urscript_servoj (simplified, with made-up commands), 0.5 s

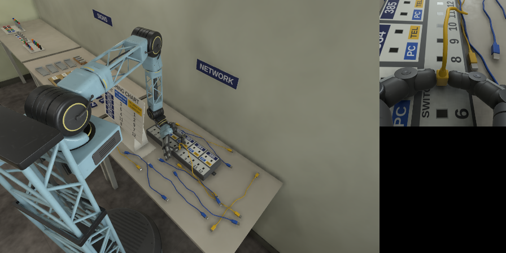R joints 0 80 2 99 113 -61 88, 523 -208 58, -33 -79 -51, -93 38 1, 11, tips 0 -19 157, 30 95 176, 0 15 160, -30 94 177. Torso joints 771. Base. Camera -250 -558 1050, 68 26 -69, 41 -91 6
servoj([0.0076, 1.3900, 0.0311, 1.7257, 1.9686, -1.0725, 1.5396])
rq_move(237)
set_thumb([0.000, -0.019, 0.157])
set_index([0.030, 0.095, 0.176])
set_middle([0.000, 0.015, 0.160])
set_ring([-0.030, 0.094, 0.177])
set_torso([0.771])
set_base([0.000, 0.000, 0.0000])

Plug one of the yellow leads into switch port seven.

servoj([0.0137, 1.3242, 0.0316, 1.7882, 1.9641, -1.0648, 1.5384])
rq_move(225)
set_thumb([0.000, -0.022, 0.157])
set_index([0.030, 0.107, 0.170])
set_middle([0.000, 0.020, 0.160])
set_ring([-0.030, 0.107, 0.170])
set_base([0.000, 0.000, 0.0001])
